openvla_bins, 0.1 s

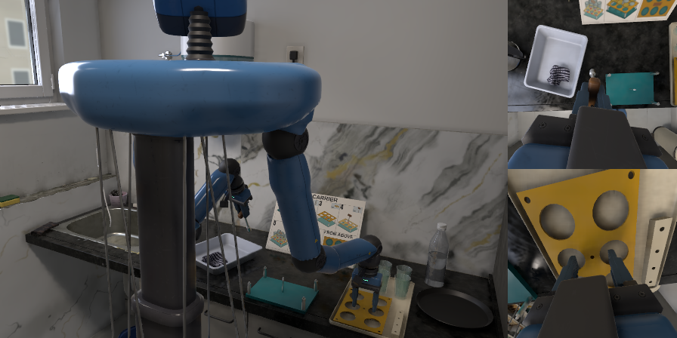R 388 477 1379, -2 97 23, 89 12 -44, 58. L -40 168 1515, 20 76 62, 78 26 -57, 17. Base. Camera 810, 2 -97 -23

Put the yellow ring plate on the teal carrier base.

128 129 128 128 128 128 156 128 128 128 128 128 128 0 128 128 128
